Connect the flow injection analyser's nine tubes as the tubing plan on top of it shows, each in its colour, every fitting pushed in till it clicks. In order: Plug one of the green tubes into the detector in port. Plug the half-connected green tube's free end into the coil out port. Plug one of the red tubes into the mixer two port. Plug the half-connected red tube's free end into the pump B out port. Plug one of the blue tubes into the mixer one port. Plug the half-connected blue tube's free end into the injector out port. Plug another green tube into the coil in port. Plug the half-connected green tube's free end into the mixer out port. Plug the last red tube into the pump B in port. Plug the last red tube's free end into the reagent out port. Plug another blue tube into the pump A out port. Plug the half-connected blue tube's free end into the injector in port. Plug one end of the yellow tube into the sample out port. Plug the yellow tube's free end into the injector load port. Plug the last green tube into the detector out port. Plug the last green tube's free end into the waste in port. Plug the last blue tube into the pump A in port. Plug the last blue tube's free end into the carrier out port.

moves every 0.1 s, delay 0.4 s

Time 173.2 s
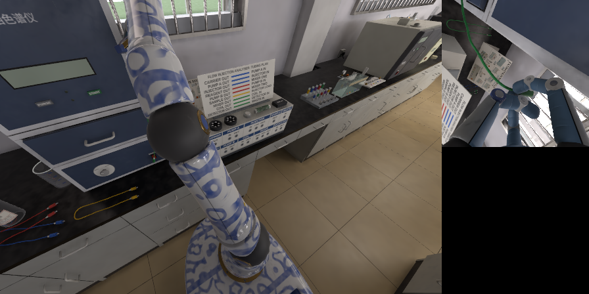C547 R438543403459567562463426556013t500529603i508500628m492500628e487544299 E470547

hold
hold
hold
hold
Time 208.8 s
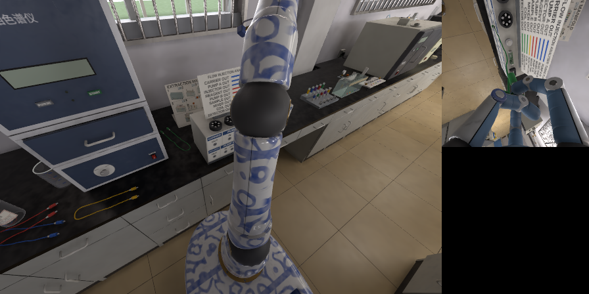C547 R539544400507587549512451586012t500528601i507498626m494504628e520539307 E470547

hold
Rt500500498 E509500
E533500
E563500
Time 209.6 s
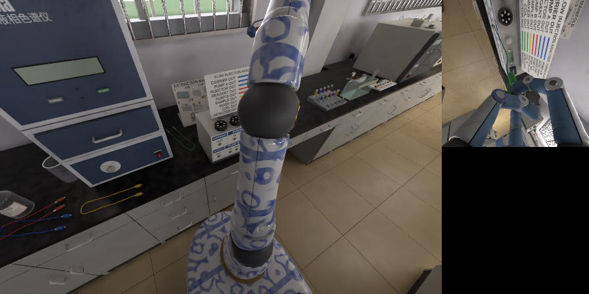C547 R552544397511587549520450584012t500528601i507498626m494504628e525539306 E474547

Rt500500501
hold
hold
Rt500500499
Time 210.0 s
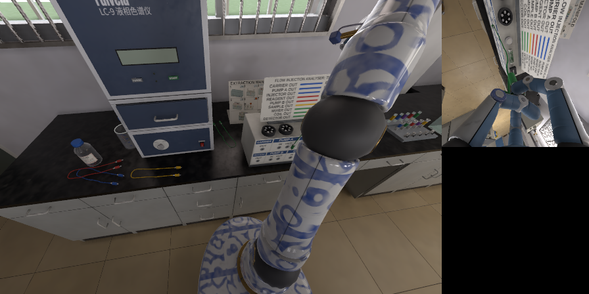C547 R601544375525587543545450574012t500529601i507498626m494504628e547539296 E492547

hold
hold
hold
B500499500
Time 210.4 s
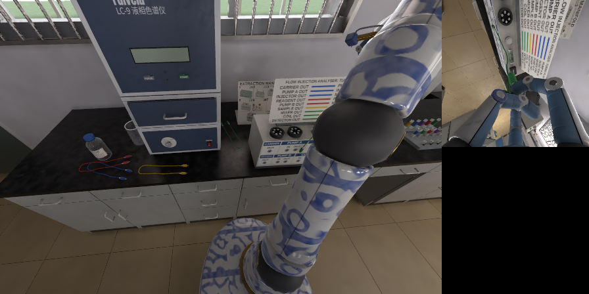C547 R609544369528587541549450572012t500529602i507498626m494504628e550539293 E495547

Rt500500501 B500496500
B500492500
B500488500
B501484500
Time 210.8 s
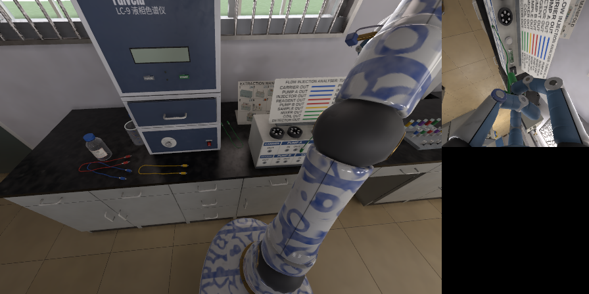C547 R609544369528587541549450572012t500529601i507498626m494504628e550539293 E495547

B501481500
Rt500500499 B501478500
B500475500
B501471500
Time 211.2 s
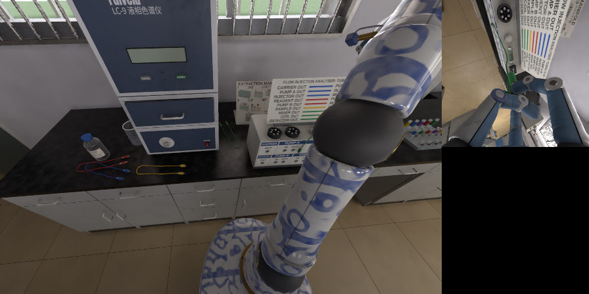C547 R609544369528587541549450572012t500529602i507498626m494504628e550539293 E495547

B501468500
B501465500
Rt500500501 B501462500
B501458500
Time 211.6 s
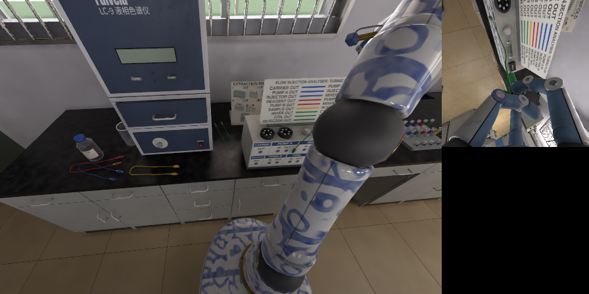C547 R609544369528587541549450572012t500529601i507498626m494504628e549539293 E495547

B501457500
B502453501
B502452500
Rt500500499 B501450500
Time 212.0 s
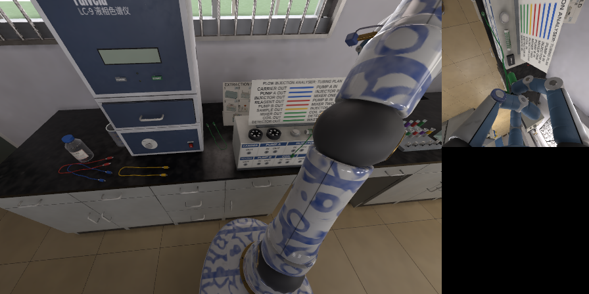C547 R609544369528587542549450572013t500529602i507498626m494504628e548539293 E495547

B501448500
B502445500
B502444500
B502442500
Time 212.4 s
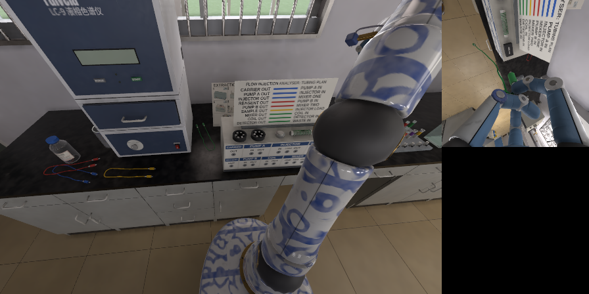C547 R609544369528587541549450572012t500529602i507498626m494504628e547539293 E495547

Rt500500501 B502441500
B502440500
B501440500
B502439501
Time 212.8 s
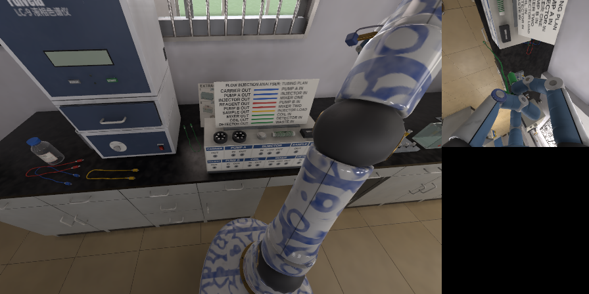C547 R609544369528587541549450572013t500529601i507498626m494504628e547539292 E495547

B502438501
Rt500499499 B502438500
B502439500
B502439500
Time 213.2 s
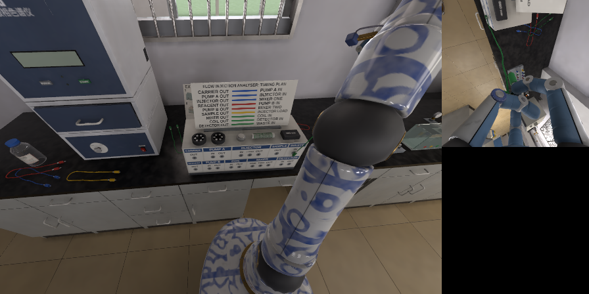C547 R609544369528587541549450572013t500529602i507498626m494504628e550539293 E495547

B501440500
B501440500
B502441500
Rt500501501 B502441500
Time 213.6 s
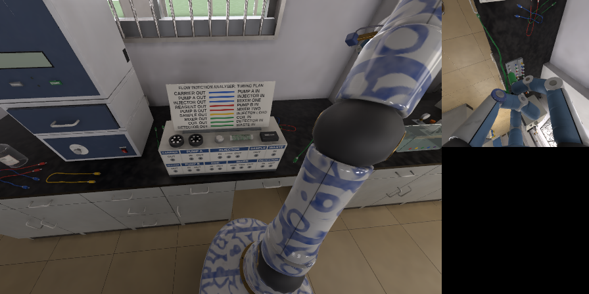C547 R609544369528587542549450572012t500528601i507498626m494504628e547539293 E495547

B502443500
B502445500
Rt500500501 B502446500
Rt500499499 B501448500
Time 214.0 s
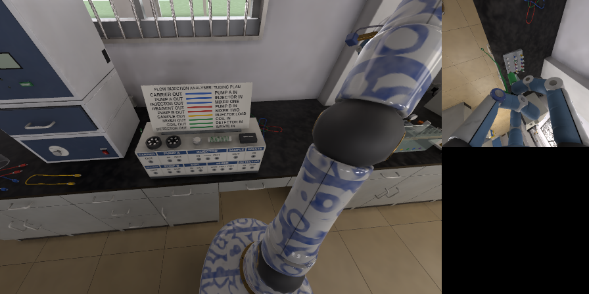C547 R609544369528587542549450572012t500528601i507498626m494504628e547539293 E495547

B501450501
B501453500
B502454500
B502456500
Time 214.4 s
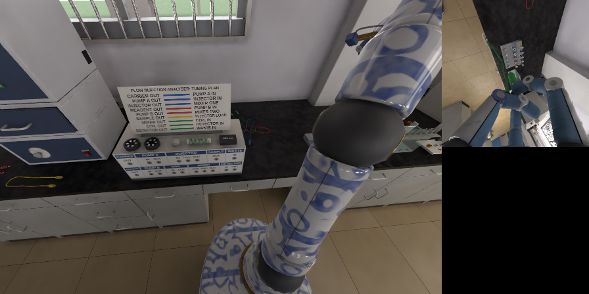C547 R609544369528587541549450572012t500529602i507498626m494504628e547539293 E495547

Rt500500501 B501460500
B501463500
Rt500501501 B501466500
B501469500
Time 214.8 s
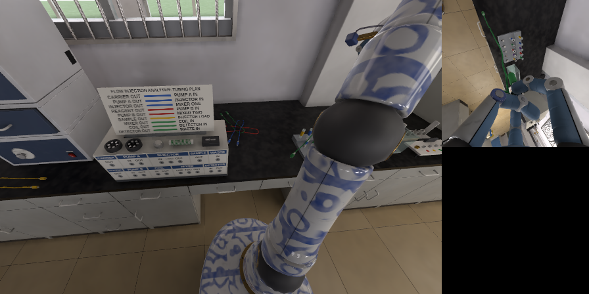C547 R609544369528587542549450572012t500528601i507498626m494504628e548539293 E495547

B501472500
Rt500500499 B501475500
B500479500
B500483500
